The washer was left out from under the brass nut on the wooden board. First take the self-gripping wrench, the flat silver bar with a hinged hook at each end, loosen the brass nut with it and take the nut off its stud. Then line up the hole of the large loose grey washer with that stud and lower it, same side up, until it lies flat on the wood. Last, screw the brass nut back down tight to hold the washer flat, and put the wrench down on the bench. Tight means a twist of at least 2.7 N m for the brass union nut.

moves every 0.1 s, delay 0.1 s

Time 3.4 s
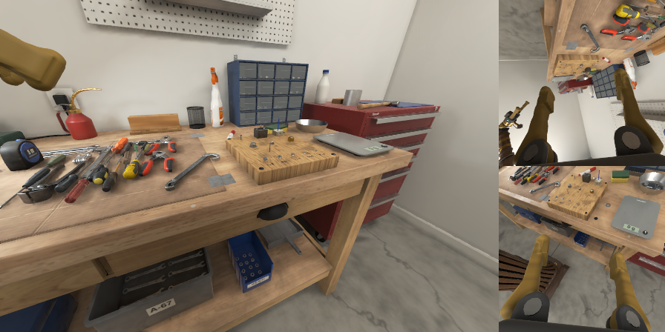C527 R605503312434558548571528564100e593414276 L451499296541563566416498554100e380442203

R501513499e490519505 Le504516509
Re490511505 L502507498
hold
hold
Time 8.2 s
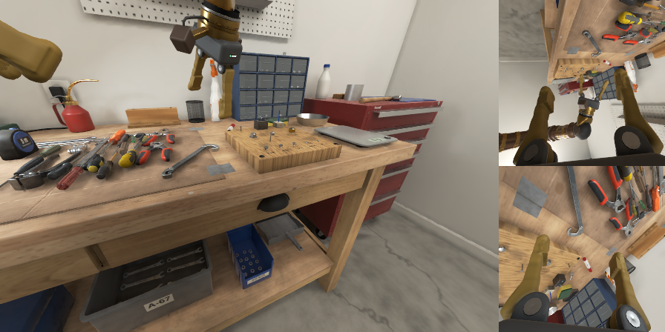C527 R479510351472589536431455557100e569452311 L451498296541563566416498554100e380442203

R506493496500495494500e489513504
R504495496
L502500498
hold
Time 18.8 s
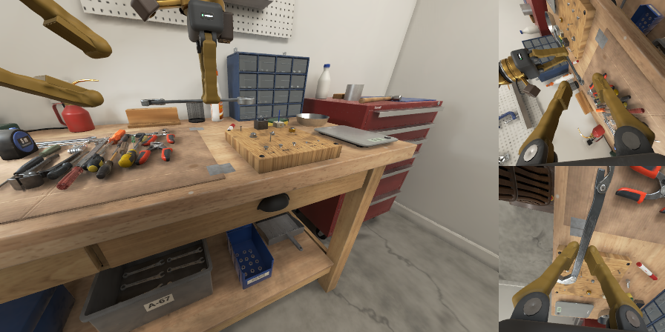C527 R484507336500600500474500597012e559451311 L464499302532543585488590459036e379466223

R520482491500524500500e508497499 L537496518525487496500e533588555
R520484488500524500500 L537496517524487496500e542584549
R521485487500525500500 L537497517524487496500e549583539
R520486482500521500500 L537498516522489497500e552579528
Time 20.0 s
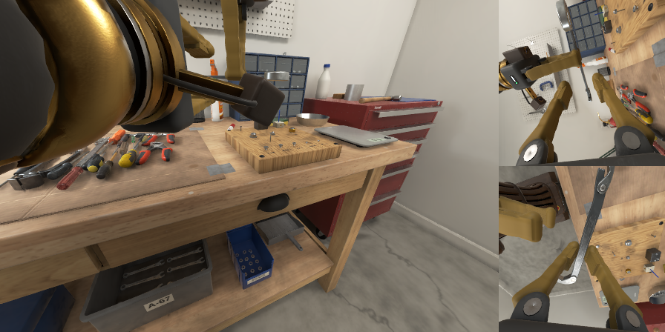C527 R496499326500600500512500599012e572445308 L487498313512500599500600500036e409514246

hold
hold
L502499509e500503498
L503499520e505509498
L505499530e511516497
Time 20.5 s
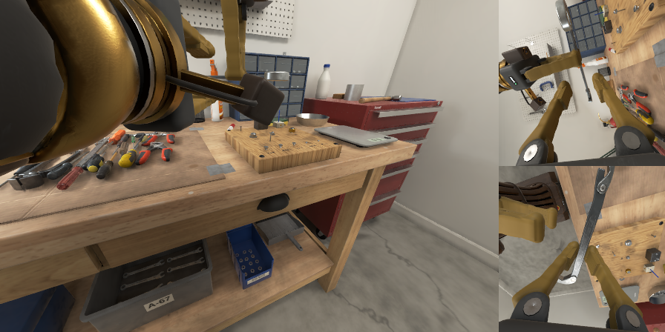C527 R496499326500600501512499599012e572445308 L487498316512500599500600500036e410515246

L505499534e516519497
L505499530e515517498
L503499523e512512499
L502499514e506506499
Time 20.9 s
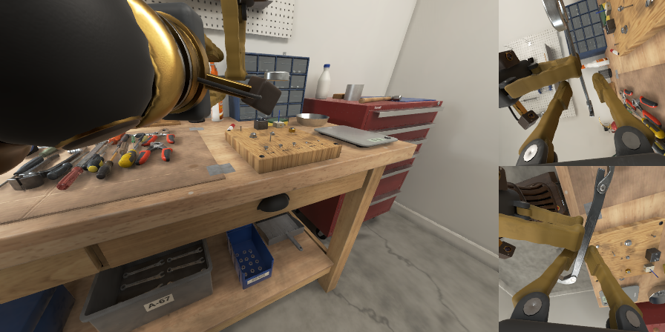C527 R496499326500600501512499599012e572445308 L488498326512500599500600500036e415521246

hold
hold
hold
hold
L501499498500500500464
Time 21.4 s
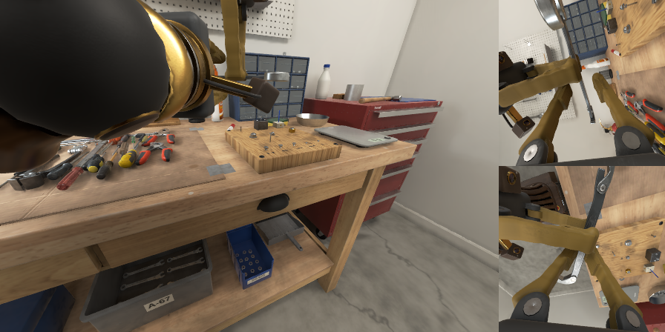C527 R496499326500600501512499599012e572445308 L488498328512500599500600500036e417522246

hold
hold
hold
R501499498
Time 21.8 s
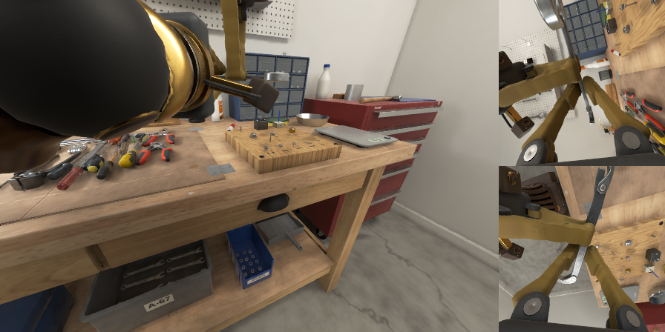C527 R496499326500600500512500599012e572445308 L488498328512500599500600500004e417522246

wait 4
L501499499
hold
hold
hold
L501499498
R501500498500500500522
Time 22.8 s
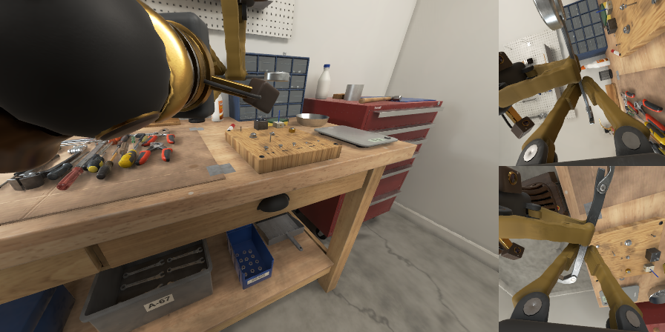C527 R496499326500600501512499599012e572445308 L488498328513500599500600500004e417522246

hold
hold
hold
hold
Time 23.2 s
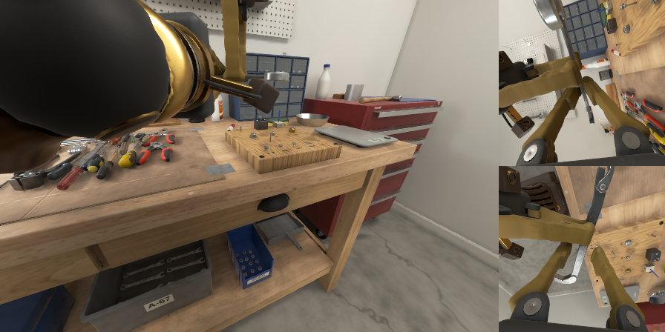C527 R496499326500600500512500599034e572445308 L488498328512500599500600500004e417522246

hold
R500491498
R500477498
R498461498 L501499499502500512500
R496449498 L501499498504500533500
R493443498 L501499498506500552500
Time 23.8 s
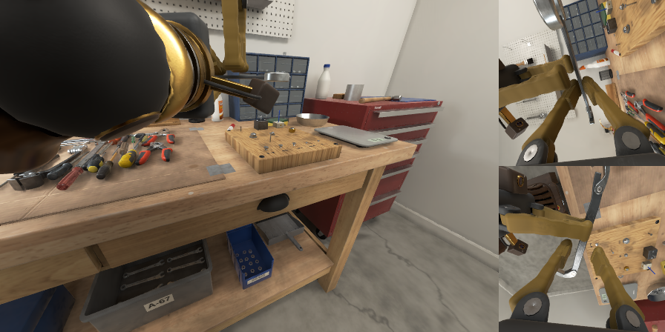C527 R496493326500600501512499599034e572443307 L488498328512500599498600500004e416521246

R489442499 L501498499507500563500
R486453499 L501498499507500567500
R486471499 L500499499507500569500
R486487499 L500499499508500569500
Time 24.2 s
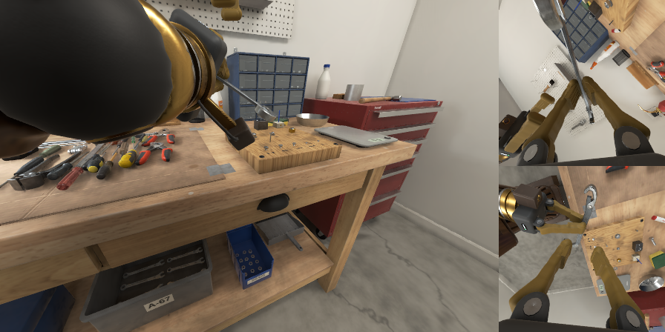C527 R493476327500600500513500599034e566435304 L489498328513500599439579508004e411507252

R488495499 L500499499508500569500
R488498499 L501499499508500569500
R488499499 L501499498507499569500
R488500499 L501498498507499570500
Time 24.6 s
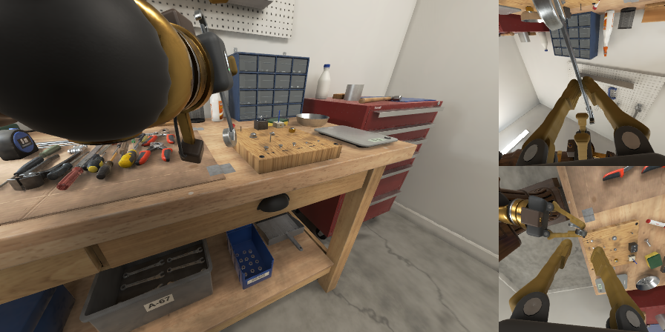C527 R489472327500600500512500599034e561434303 L489498328513499599402513513004e410488257

R488500499 L501498498508499570500
R487507500 L500498499508500570500
R486520500500500500500 L500499499507500569500e525440503
R487536500 L500499499507499569500
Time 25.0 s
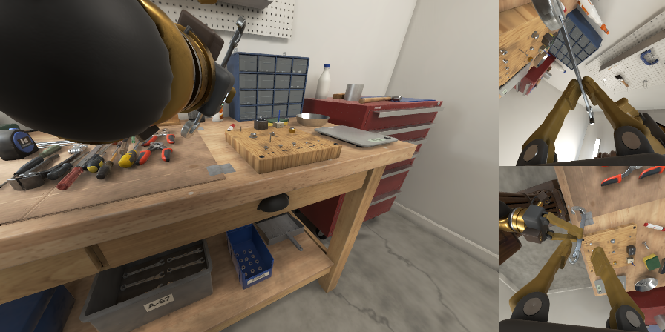C527 R484473327500600500512500599034e556434303 L489498328513499599421439510004e415469260

R489549499 L501499499507499570500
R492553498 L501498499506499558500
R495549498 L500498499504499537500
R498540498 L499499499502500518500
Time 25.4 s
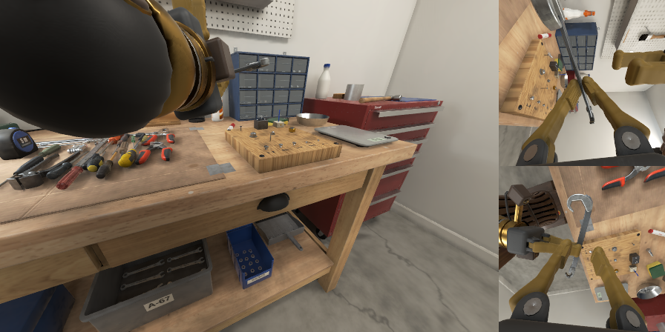C527 R480486328501600500513500599034e554439305 L489498328513500599485401502004e426449260

R499530498 L500499498
R500519498
hold
hold
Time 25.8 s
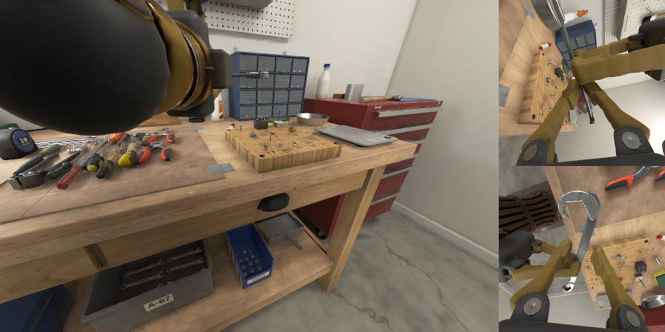C527 R479497328500600500512500599034e554443308 L488498328513500599500400500004e429445259

hold
hold
R501499498500500500466
hold
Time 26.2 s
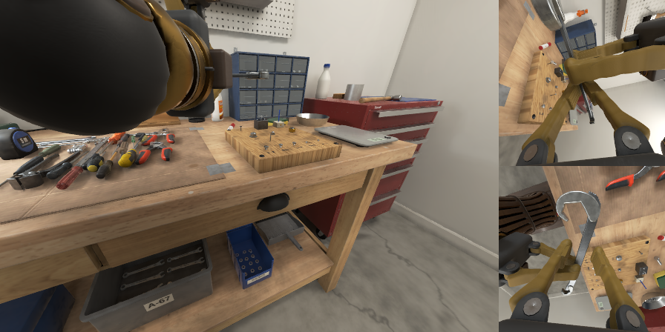C527 R479498328500600500512500599034e554444308 L488498328513500599500400500004e429445259

hold
hold
hold
hold
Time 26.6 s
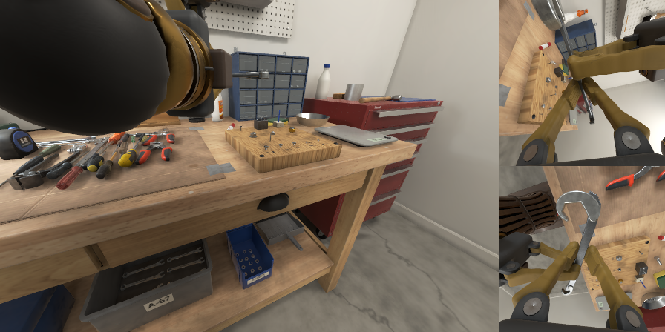C527 R479498328500600500512500599012e554444308 L488498328513500599500400500004e429445259

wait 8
R502499497
hold
hold
hold
L500499499500500500530
hold
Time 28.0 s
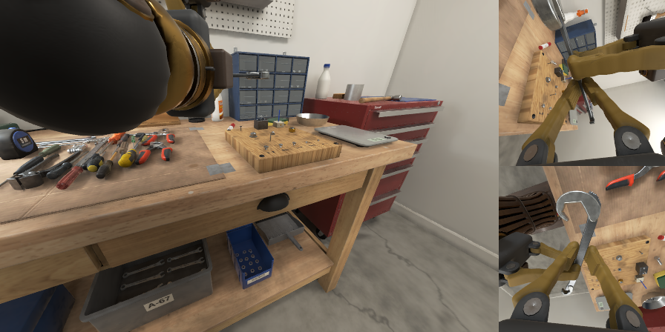C527 R479498328500600500512500599012e555444308 L489498328513500599500400500004e429445259

hold
hold
hold
R500499498
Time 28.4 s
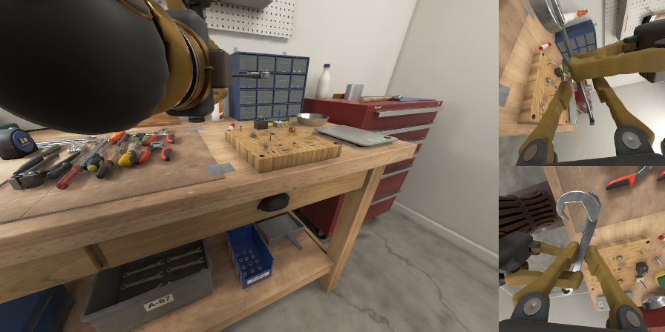C527 R479498328500600500512500599012e555444308 L488497328513500599500400500036e429445259

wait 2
L501499496
L498499482
L492499467500499500500
L481499456500497500500
R504499499 L469499454501494500500
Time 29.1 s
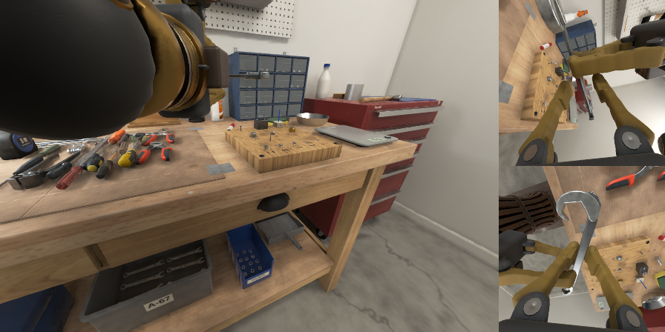C527 R479498328500600500512500599012e554444308 L487498322512500599500400500036e427444258

R516501507 L458499462501488500500
R531504516500501500500 L450500472501482500500
R543506523500506500500 L446500483500478500500
R549508526500511500500 L443500491500476500500
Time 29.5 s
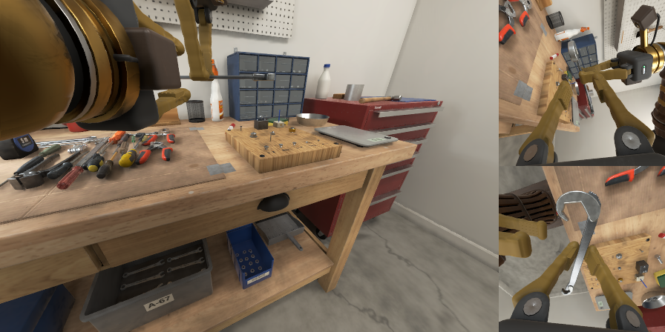C527 R483499330500600500512500599012e558444308 L475497312502500600500400500036e422444256

R548508525500517500500 L441499497500475500500
R545508524500522500500 L441500501500474500500
R543508523500524500500 L444500504500475500500
R543508523500525500500 L449500505500477500500
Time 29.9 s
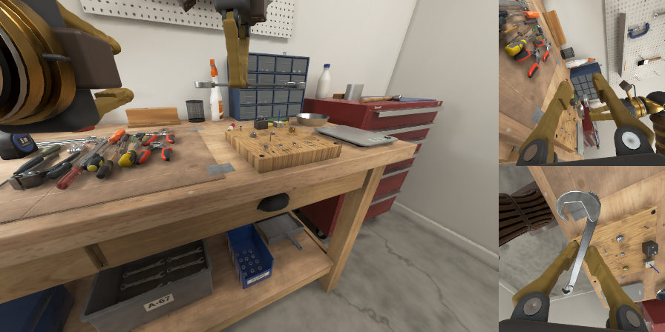C527 R498502339500600500528500596012e571446309 L456497311476500597500400500036e416446254

R543509523500525500500 L464499504500484500500
R542510523500526500500e513517504 L481499501
R542511523500526499500e511516503
R542512523500525499500
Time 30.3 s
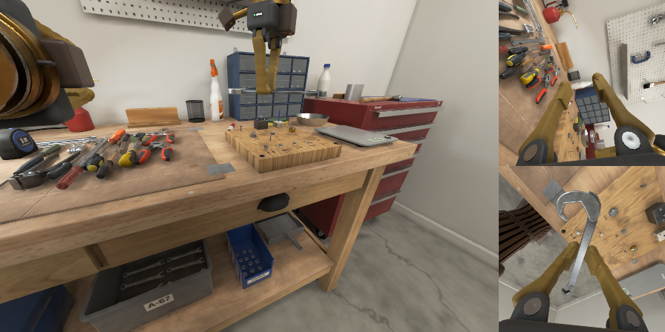C527 R512505346500600500554500584012e581449308 L443497313457500590500400500036e412447252

R542513523500525499500
R541514523500525500500
R540515523501526500500
R539517523501526500500
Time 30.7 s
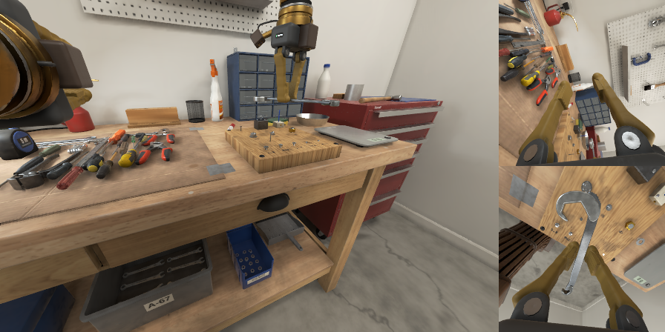C527 R525510354500600500576500566012e588453307 L442497313456500590500400500036e412448252

R538520523501526500500
R536523523500525500500
R533527523500522500500
R529531522500518500500
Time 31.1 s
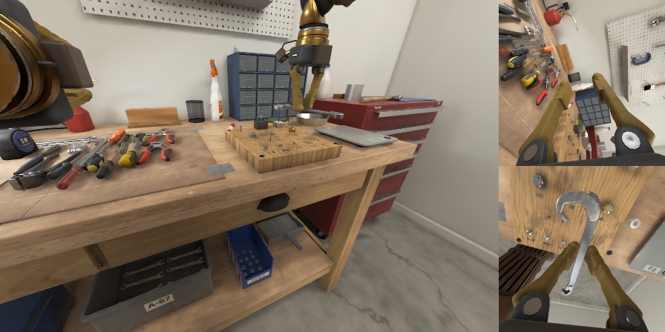C527 R537516362500600500591500541012e593456306 L442497313456500590500400500036e412448252

R522532517
R513528512501506499500
R507519506
hold
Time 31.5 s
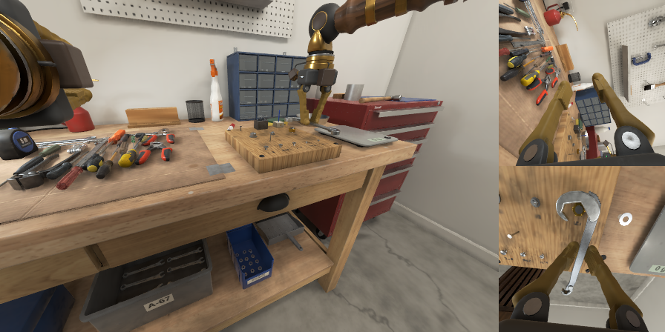C527 R545528370500600500597500526012e593461307 L442497313457500590500400500036e412448252

hold
hold
hold
R500505496
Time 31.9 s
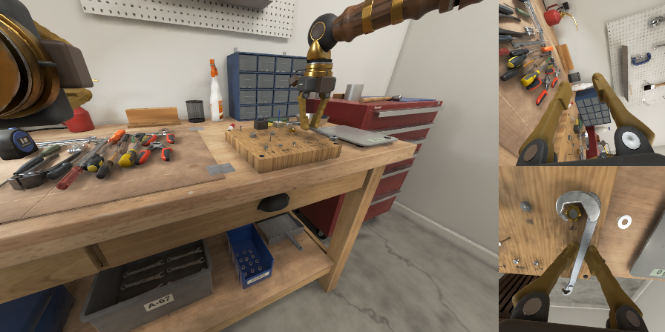C527 R545529370500600500597500526012e593462307 L442497313457500590500400500036e412448252

R500511494
R501514494
R501512495
R501508496
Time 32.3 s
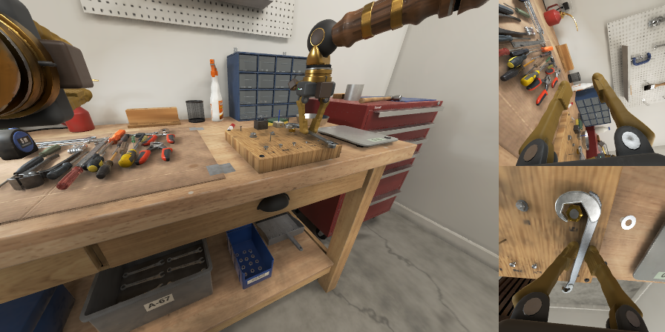C527 R545533369500600500597500525012e593463308 L442497313457500590500400500036e412448252

R501503497
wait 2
R501499498
R502498498500499500500
R505497498500494500500
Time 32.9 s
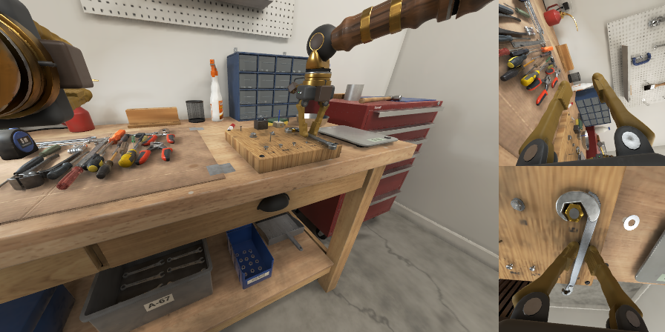C527 R545534369500600500597500526012e593463308 L442497313457500590500400500036e412448252

R509497499500487500500
R512497499500483500500
R514497498500481500500 L501499497
R515498498500480500500
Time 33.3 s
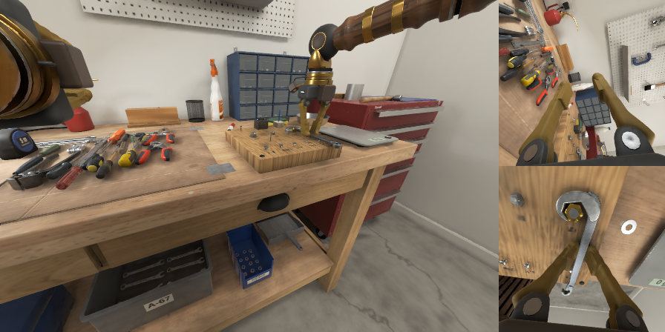C527 R547534370500600500593500536012e594464307 L442498313457500590500400500036e412447252

R515498498500479499500
R516498499500479499500
R516498499500479499500
R516498500499479499500
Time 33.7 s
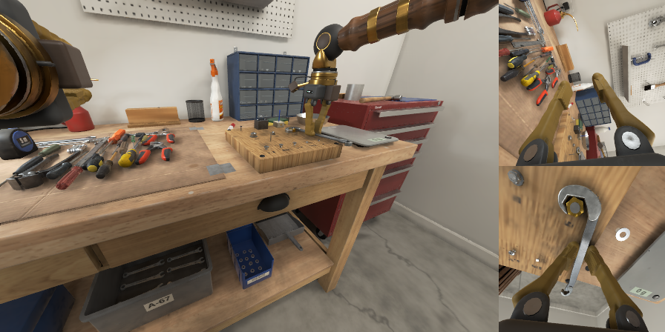C527 R550534371499600501583500555012e596464306 L442498313457500590500400500036e412447252

R516498500499481499500
R514499498499486499500
R512499496
R508499495
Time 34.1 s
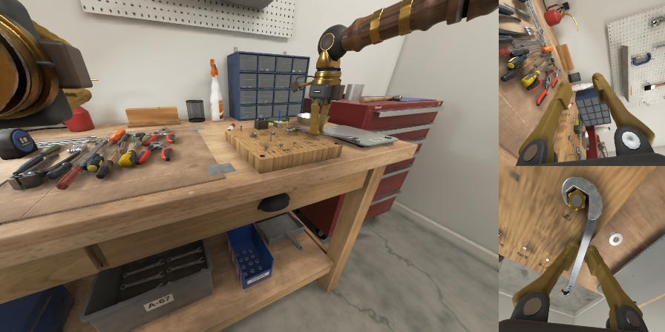C527 R553534373499600500570500571012e596465306 L442498313457500590500400500036e412447252

R506499495
hold
R505499496500499499516
hold
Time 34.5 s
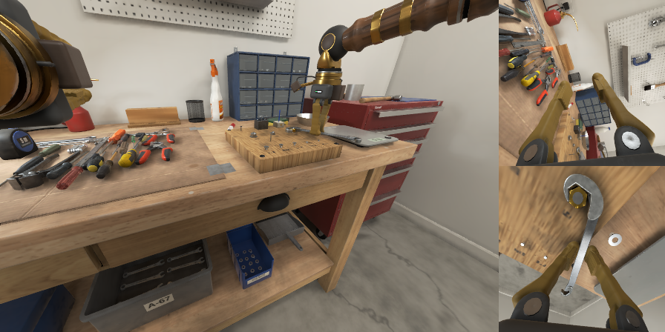C527 R553534373499600500568500573012e596465306 L442498313456500590500400500036e412448252

hold
R502498497
R502497497500500499500
R509491491
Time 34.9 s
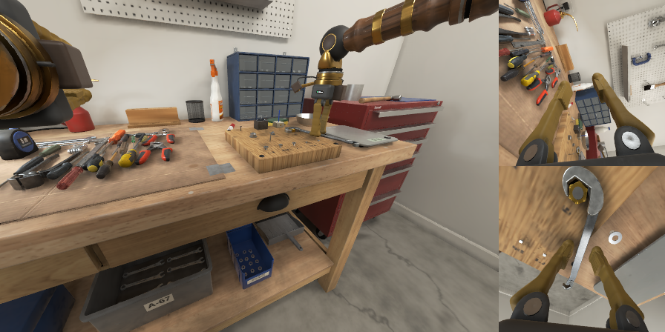C527 R554534373500600500568500574028e597465306 L442498313456500590500400500036e412448252

R518484483500500499497
R529486473
R535494466
R533509469
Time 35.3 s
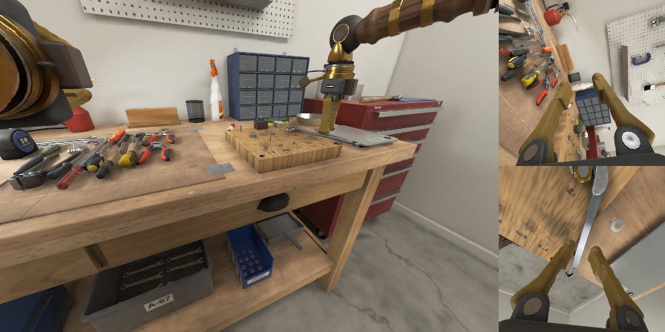C527 R561530366500600501567499574025e606464301 L442498313457500590500400500036e412448252

R524520477
R514522486
R506520492
R503512496
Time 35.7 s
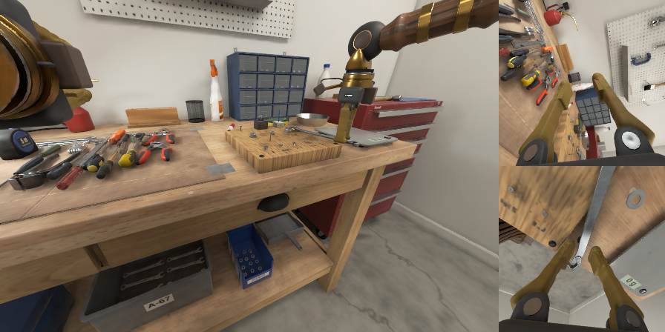C527 R567537361500600500568499574025e612467297 L442498313457500590500400500036e412448252

R502506497
hold
hold
R501499498500500500475
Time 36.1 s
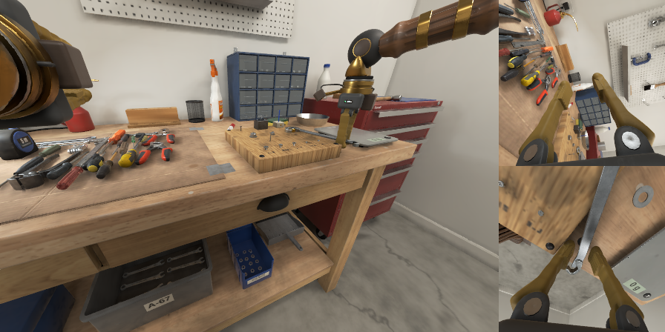C527 R567538361500600500567500574025e612467297 L442498313457500590500400500036e412448252

hold
hold
hold
hold
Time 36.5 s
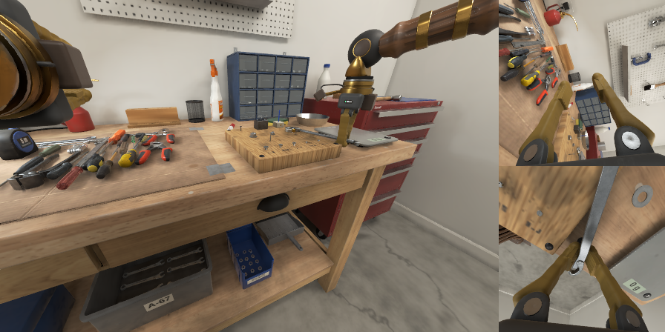C527 R567538361500600500568500573007e612467297 L442498313457500590500400500036e412448252

hold
hold
hold
R503497492499499500500
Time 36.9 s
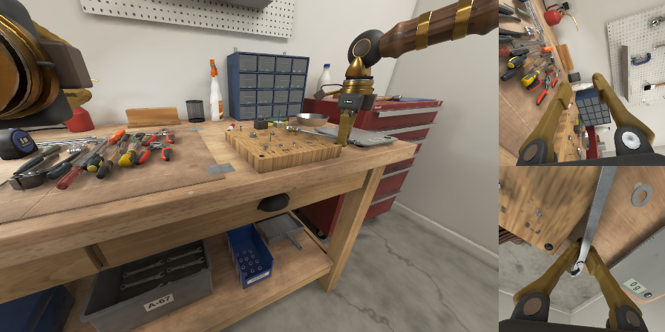C527 R567538361500600500569499573006e612467297 L442498313457500590500400500036e412448252

R507495487
R510494483498500499500
R514494481498500497500
R514496483
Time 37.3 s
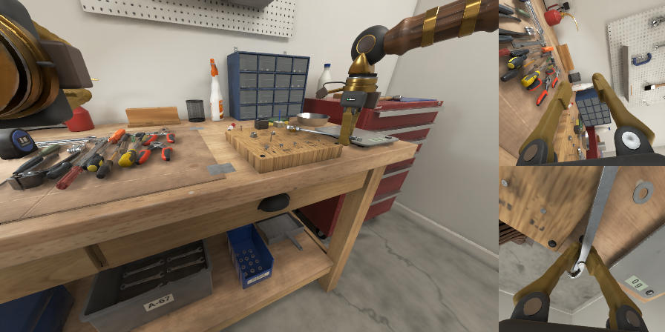C527 R568537358501600500570500572002e614467295 L442498313457500590500400500036e412448252

R511497487498499498500
R511500488
hold
hold
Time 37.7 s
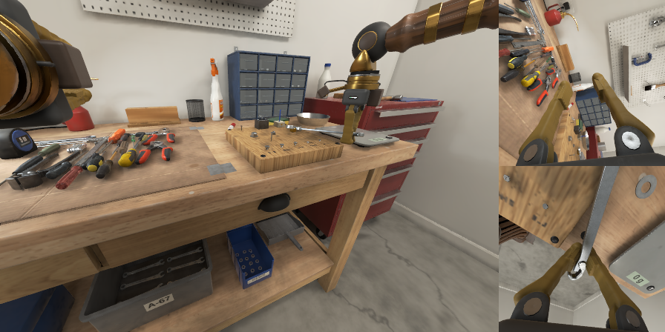C527 R568536358502600498570499571001e614466295 L442498313457500590500400500036e412447252

hold
R513500493499496500500
R514500497499494500500e489504509
R516500501499493500500e487506511
R515500503500492500500
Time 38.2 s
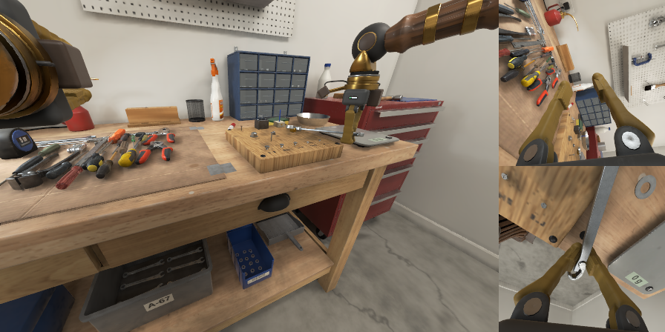C527 R569536359502600498568500573001e614467295 L442498313457500590500400500036e412447252

R515500505500492500500
R514500506500492500500
R514500509500492500500
R514500511500492500500
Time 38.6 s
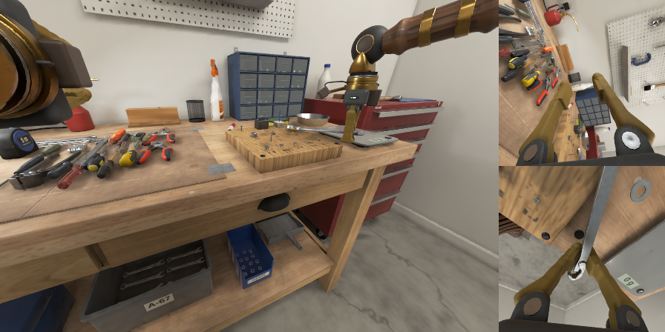C527 R571536362503600498563500578002e612468297 L442497313457500590500400500036e412447253

R514500511
hold
hold
R511500505500498500500
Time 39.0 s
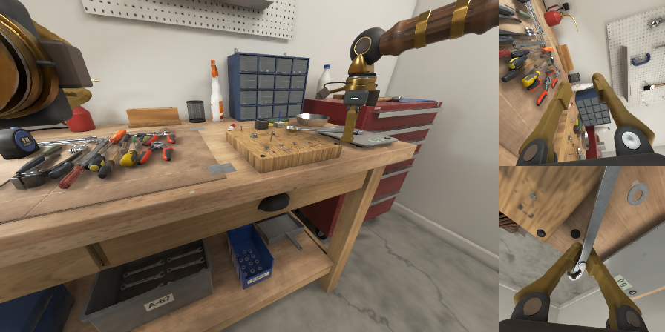C527 R571536363503600498559500581002e612468298 L442497313457500590500400500036e412448253

hold
hold
R512500509500495500500
R514501513500491500500
R515501516500488500500
